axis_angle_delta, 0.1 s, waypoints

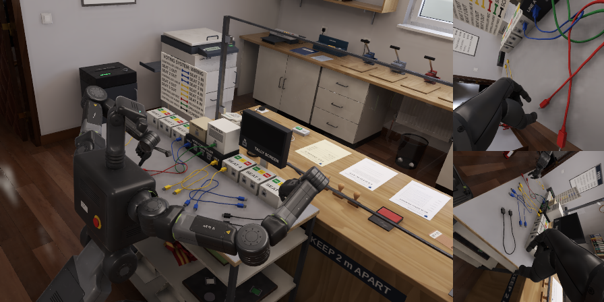R 507 -399 1073, 34 0 -94, 0 100 0, 20, tips 15 22 125, 15 71 126, 7 44 75, -10 40 66, -21 39 60. L 351 382 911, -30 30 -91, -72 -69 1, 14, tips 15 -27 125, 16 -67 125, 6 -43 74, -10 -40 66, -21 -39 60. Base. Camera -513 -1056 1941, 62 62 -49, 74 -67 9

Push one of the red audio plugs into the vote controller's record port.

right position: 0.0 0.0 0.0; gripper: 2.2; thumb: 0.0 0.0 0.0; index: 0.0 0.0 0.0; middle: 0.0 0.0 0.0; ring: 0.0 0.0 -0.2; little: 0.0 0.0 0.0
left position: 0.4 -0.4 -1.0; rotation: 0.60 -0.29 -0.75 0.7; gripper: 1.3; thumb: 0.0 0.0 0.0; index: -0.1 0.0 0.1; middle: 0.0 0.0 -0.1; ring: 0.0 0.0 -0.1; little: 0.1 0.0 0.0
base: 0.0 0.0 0.0
